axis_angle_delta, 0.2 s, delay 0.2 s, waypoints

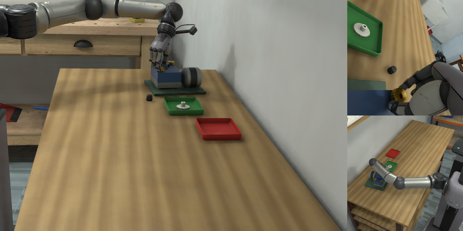R 101 -619 90, 1 0 -100, -87 49 -1, 11, tips 13 23 105, 13 55 105, 5 37 61, -8 34 55. Base. Camera -1640 -605 549, 94 -4 -34, -2 -100 4

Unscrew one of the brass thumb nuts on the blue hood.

position: 0.0 0.0 0.0; rotation: -0.01 0.00 1.00 51.4; gripper: 0.0; thumb: 0.1 1.1 -0.4; index: 0.2 -1.4 -0.4; middle: 0.0 0.0 -0.4; ring: 0.0 0.0 -0.4
base: 0.0 -0.1 0.0
